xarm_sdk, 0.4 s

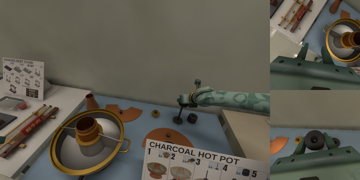R 572 -454 186, 68 -18 -71, -25 -97 1, 57. L 446 337 324, 46 -9 -88, -18 -98 0, 44. Base. Head -16 36. Camera 153 -24 643, 78 -22 -59, -28 -96 0
right.set_servo_cartesian([572.0, -454.3, 186.2, 179.3, -45.0, -13.7])
right.set_gripper_position(439)
left.set_servo_cartesian([446.4, 337.5, 323.6, 179.9, -28.0, -10.2])
left.set_gripper_position(341)
base.move(0.0, 0.0, 0.0)
head.move(-16.1, 36.1)

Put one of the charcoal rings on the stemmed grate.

right.set_servo_cartesian([570.5, -453.7, 100.9, 179.3, -45.1, -13.7])
right.set_gripper_position(361)
left.set_servo_cartesian([446.6, 337.4, 323.5, 179.9, -28.0, -10.2])
head.move(-16.1, 36.2)
